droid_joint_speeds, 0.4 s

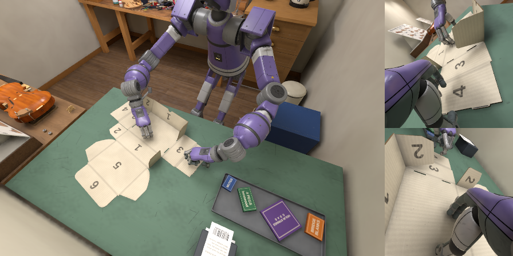R joints 79 24 -44 75 63 -69 -26, 608 -77 18, 0 -1 -100, 55 83 -1, 63, tips 15 8 124, 21 86 125, 4 85 125, -12 86 122. L joints 92 42 -68 55 117 -59 -82, 631 226 17, 18 -13 -97, -26 95 -18, 34, tips 15 -13 109, 15 -80 110, 6 -43 74, -10 -41 66. Torso joints 400. Base. Camera 933 406 747, -50 -33 -80, -55 83 0

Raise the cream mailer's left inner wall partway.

[0.00, 0.00, 0.00, 0.00, 0.00, 0.00, 0.00, 0.31, 0.000, 0.000, 0.000, 0.000, 0.000, 0.000, 0.000, 0.003, 0.000, 0.000, 0.000, 0.000, -0.03, -0.06, 0.02, -0.09, 0.00, 0.00, -0.08, 0.65, 0.000, 0.000, 0.000, 0.000, 0.000, 0.000, 0.000, 0.000, 0.000, 0.000, 0.000, 0.000, 0.000, 0.000, 0.000, 0.000]
